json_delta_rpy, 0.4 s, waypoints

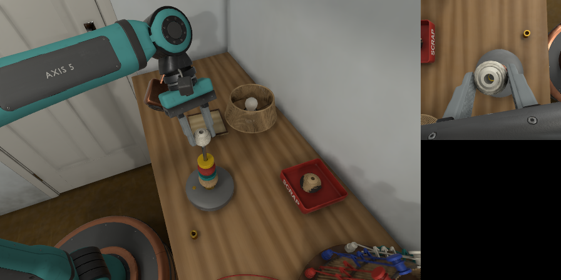R 509 163 1055, 18 -43 -88, -92 -39 0, 41. Camera 518 -183 1441, 2 65 -76, 99 -12 -7

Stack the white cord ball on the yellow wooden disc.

{"arm": {"position": {"x": -0.2, "y": 0.1, "z": -6.6}, "rotation": {"roll": 0.1, "pitch": 0.4, "yaw": -0.2}, "grip": 0.33}}
